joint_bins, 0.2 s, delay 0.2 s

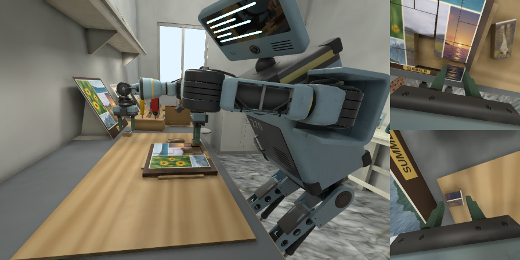R joints 125 17 -102 25 -79 88 -78, 710 -309 47, 0 1 -100, -100 9 1, 51. L joints 126 0 -91 103 94 -88 102, 369 -85 58, 0 0 -100, -1 -100 0, 38. Torso joints 339. Base. Camera 488 651 291, -15 -96 -25, -99 14 4

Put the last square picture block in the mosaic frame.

127 128 128 128 128 127 128 77 126 128 126 126 126 129 126 71 128 128 128 128
